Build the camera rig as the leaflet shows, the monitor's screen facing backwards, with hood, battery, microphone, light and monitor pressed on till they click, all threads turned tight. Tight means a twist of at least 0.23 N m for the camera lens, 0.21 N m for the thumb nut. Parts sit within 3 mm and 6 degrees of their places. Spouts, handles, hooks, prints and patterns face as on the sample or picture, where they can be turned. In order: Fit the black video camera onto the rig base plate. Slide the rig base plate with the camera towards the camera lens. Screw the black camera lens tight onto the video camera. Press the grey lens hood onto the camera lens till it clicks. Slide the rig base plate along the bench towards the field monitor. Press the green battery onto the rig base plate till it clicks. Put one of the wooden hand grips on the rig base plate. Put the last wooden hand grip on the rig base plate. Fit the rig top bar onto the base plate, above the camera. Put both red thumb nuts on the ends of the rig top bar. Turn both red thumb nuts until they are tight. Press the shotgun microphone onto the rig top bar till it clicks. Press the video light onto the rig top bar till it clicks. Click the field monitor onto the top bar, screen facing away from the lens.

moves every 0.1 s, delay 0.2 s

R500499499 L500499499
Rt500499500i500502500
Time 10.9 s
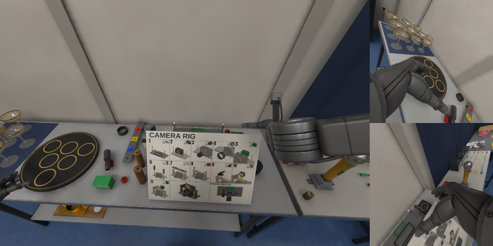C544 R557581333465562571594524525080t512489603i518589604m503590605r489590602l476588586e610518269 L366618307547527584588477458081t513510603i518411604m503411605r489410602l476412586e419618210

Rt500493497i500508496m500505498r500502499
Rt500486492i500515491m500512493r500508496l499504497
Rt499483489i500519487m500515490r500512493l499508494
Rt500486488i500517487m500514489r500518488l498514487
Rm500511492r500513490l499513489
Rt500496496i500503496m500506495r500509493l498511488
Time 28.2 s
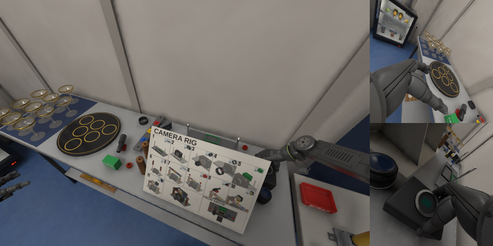C544 R592655339504600498408505539080t510489603i518587605m504582605r490582602l477582589e617571271 L366618307547527584588477458081t513510603i520411605m505412605r492467557l482467551e419618209

R520448476507503512500t503544499i499481502l499500500e527478455 L556496517485512503500
R528447465509504517500t509539492i499470491m500479496r500497499l500491503 L565496520482514504500
R534445459511505520500t508536480i499467487m500469495r500497499 L570495522481515504500
R531446456512506521500t505527483i500472486m500471495r500496499 L572496523481516503500
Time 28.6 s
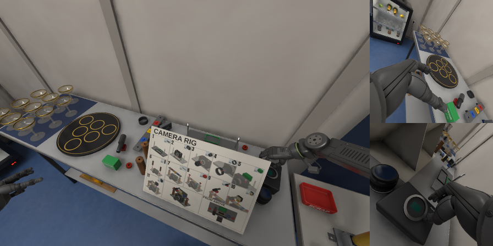C544 R596643334497600503409496540023t511529603i517562609m504568604r490575603l477580589e624564259 L380618312554538575584473453081t513509604i520413605m505412605r492467556l482467550e417616208

R523453461511505519500t499488506i500500502m499507503r500498500l500495500 L561496520483514503500
R513468474508503513500t499486507m499510503r500495500 L539498513
Rt500488506i500499501m500504502r500495500l500497499
Rt500496503i500495500l500496500
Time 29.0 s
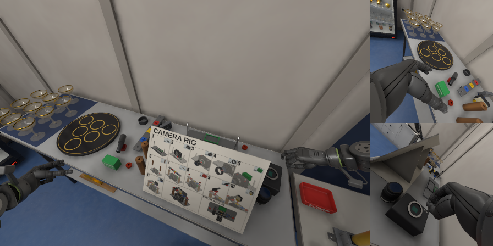C544 R604627323477596515414473544000t513540600i517547605m503549604r490572602l477570592e629560241 L401617319563554556577466446081t513509604i520412605m505412605r492467556l482467550e409614214

Rt500501501i500495500r499495500l500495500
Rt500503500m500496500r499495500l500495500
Rt500505500m500496501r500495500l500495500
R498501500499500499500t500495500i500507500m500502501r500488500l500490500 L502498501500500500500e496498501
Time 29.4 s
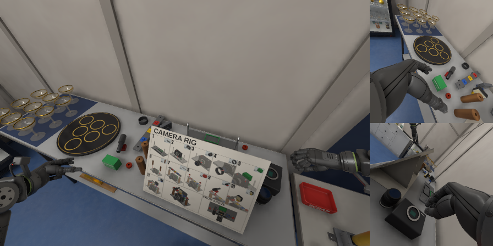C544 R605624321473595518416468543001t513533605i518543606m504549605r489565602l477565592e630560239 L404617319564556553576465445081t513509604i520412605m505412605r492467556l482467550e409614214

R494507505497501496500t500489500i500513500m500509500r500493500l500496500 L511493506498500500500e483490505
R489515511495501492500t500484499i500520500m500515499r500502500l500504500 L524486514496500500500e467480513
R484524517492501487500t500482500i500519500m500517500r500512500l500512500 L538479523493500501500e450468529
R481528521490502484500t500481500i500518499m500518500r500516500l500516500 L548473529492500501500e438455547
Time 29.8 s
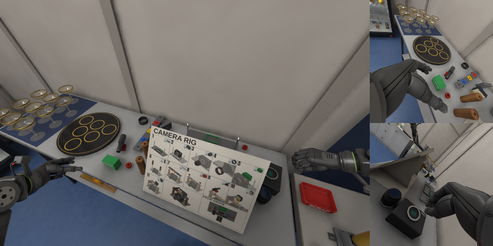C544 R604626322475596516415471544012t512527605i518551606m504552605r489556602l477557592e629561241 L406616321564556552576464446081t513509604i520412605m505412605r492467556l482467550e404611216

R482527521490502485500t500481500i500517499m500518500r500516500l500516498 L555470533491500501500e432439566
R484523517492502487500t500481500i500517500m500518500r500517499l500514496 L555470532491500501500e437427578
R489516512495501491500t500482499i500514500m500517500r500517499l500512494 L548473527491500501500e452428576
R493510507497501493500t500483495i500516496m500517497r500517497l499514492 L539477521493500501500e469434567
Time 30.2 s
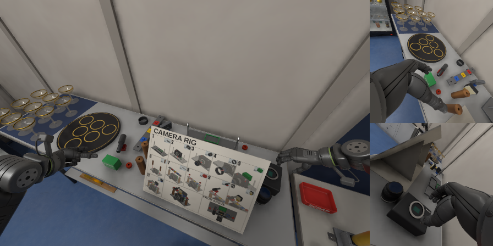C544 R599635327490599506413489548058t512504605i518575605m503575605r489575603l477577591e627562251 L422608330564561547576460449081t513509604i520412605m505412605r492467556l482467550e384595234

R495507504498501495500t500484493i500517492m500517493r500518493l499515490 L534480517494500500500e481437560
R496505503498501496500t499489494i500512493 L528482515494500500500e490448552
R496505503498500497500i500509494 L525483513494500501500e500472547
R496505503498500497500t499497498i500505496l500503497 L524483512495500501500e507486543
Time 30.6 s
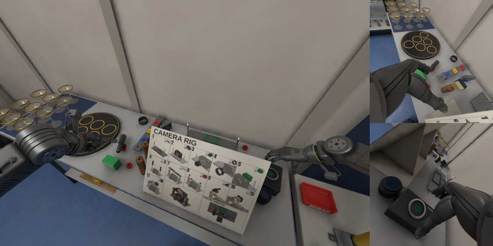C544 R597638330498600502413497549080t512483600i518594602m503597601r489597598l477593582e626562255 L436601337563565541576457452081t513509604i520412605m505412605r492467556l482467550e376576254

R496505503498500497500i500503497 L527483511496501500500e510486542
R497504503t501499499i500503497 L528483510496502500500e510476541
R498503502499500498500i500503497 L530482507495503500500e509466539
Ri500503497 L531481504495503501500e511460538
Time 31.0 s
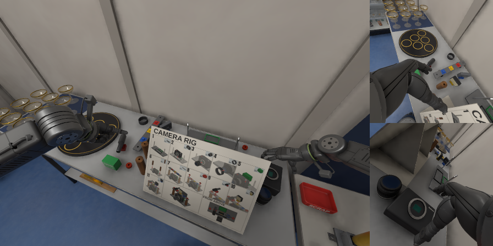C544 R596640331502600499413502549080t511479597i518597601m503600599r489601595l477596580e625562257 L444596341563568538576455454081t513509604i520412605m505412605r492467556l482467550e378570267

Ri500503497 L533480501495504501500e511458535
R499500499i500503497e499501503 L536478498495505501500e515459534
Ri500503497e499501503 L543475491495507500500e519457534
Ri500503497 L550471482494510500500e524455534
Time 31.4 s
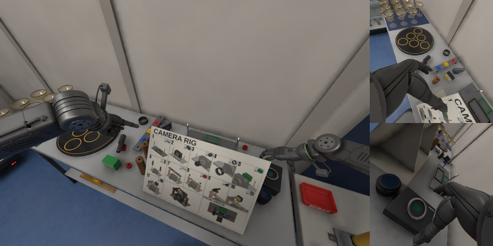C544 R596641332503600499413503549080t512479597i517597600m503600599r489601595l477596580e624563258 L455591342564570532575452454081t513509604i520412605m505412605r492467556l482467550e382558279

Ri500503497 L554470471494512500500e526455531
Ri500503497 L555471463495514500500e526459527
Ri501503497 L554472457495515500500e528463525
R499499499i501503497 L554474454495516500500e531461523
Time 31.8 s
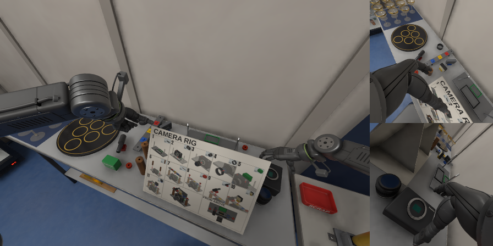C544 R596641331503600499413503549080t512479597i517597600m503600599r489601595l477596580e624563258 L470582336567572520570449450081t513509604i520412605m505412605r492467556l482467550e389544289

Ri501503497 L555478454493516499500e536462523
Ri500503497 L557483455492516499500e542468526
Ri500503497 L560490457489515499500e549475529
Ri500503497 L563498460487514499500e555483532
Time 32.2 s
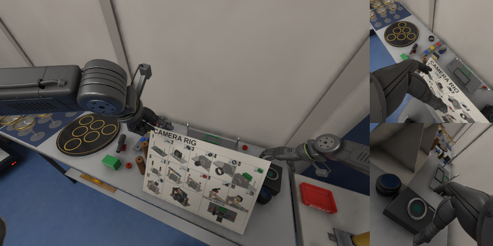C544 R595641332503600499413503549080t512479597i518597600m503600599r489601595l477596579e624562258 L490574321569573503560445442081t513509604i520412605m505412605r492467556l482467550e400532297

Ri500503497 L565508464484512499500e561489532
Ri500503497 L566516468482511500500e566488528
Ri500503497 L566525472480509500500e569485522
Ri500503497 L565530476479507500500e569493519
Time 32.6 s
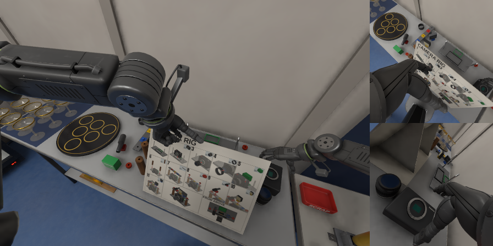C544 R595641332503600499413503549080t512479597i517597600m503600599r489601595l477597579e624562258 L507575310568572485553438443081t513509604i520412605m505412605r492467556l482467550e418527306

Ri500503497 L561533480479506500500e565508519
Ri500503497 L556533482480505500500
Ri500503497 L545527486484504500500
Ri500503497 L533520489488503500500
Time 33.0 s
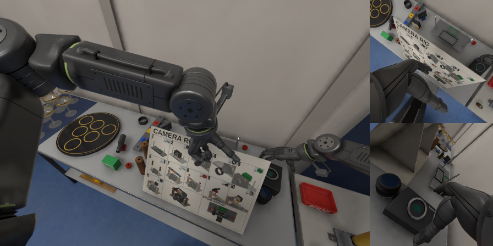C544 R595641332503600499413503549080t512479597i517597600m503600599r489601595l477597579e624562258 L527584302565567464551427454081t513509604i520412605m505412605r492467556l482467550e439526312

Ri501503497 L521512493
Ri501503497 L511506495496501499500
Ri501503497 L504503497498500499500
Ri500503497
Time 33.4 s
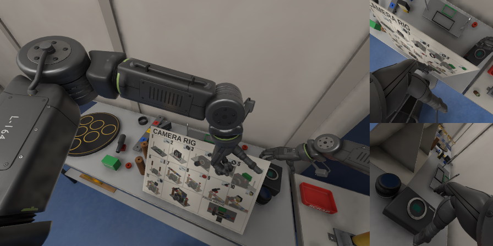C544 R595641331503600499413503549080t512479597i517597600m503600599r489601595l477597579e624562258 L538590299563563454550422462081t513509604i520412605m505412605r492467556l482467550e448532315

Ri500503497
Ri500503497
Ri500503497
Ri500503497
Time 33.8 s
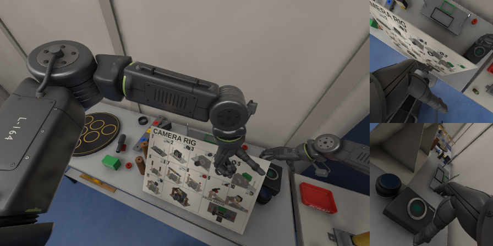C544 R595641332503600499413503549080t512479597i517597600m503600599r489601595l477597579e624562258 L539591299563562453549421463081t513509604i520412605m505412605r492467556l482467550e449533315

Ri500503497
Ri500503497 L499499499
R498498499i500503497 L498499498
R497498499i500503497
Ri500503497
Ri501503497 L498499498
Ri501503497
Ri500503497
